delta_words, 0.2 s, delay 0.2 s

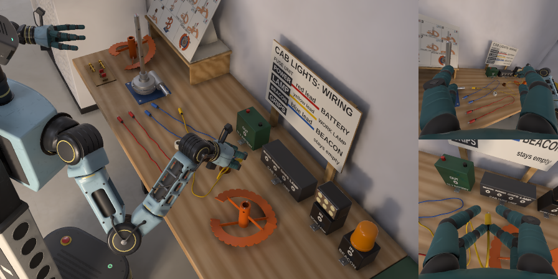R 97 1019 920, 57 67 47, 71 -11 -70, 24, tips 19 -20 131, 19 20 131, -19 9 128, -19 -9 128. L -429 819 1269, 100 7 4, 7 -31 -95, 112, tips 19 66 131, 19 -66 131, -19 -66 131, -19 66 131. Base. Camera 1180, 1 72 70, 100 -1 0

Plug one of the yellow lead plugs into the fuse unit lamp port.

R right 95 down 36 near 66 tipaway 4 cw 11 tipright 7i500499500m500484491r500516491 L right 0 B500500500
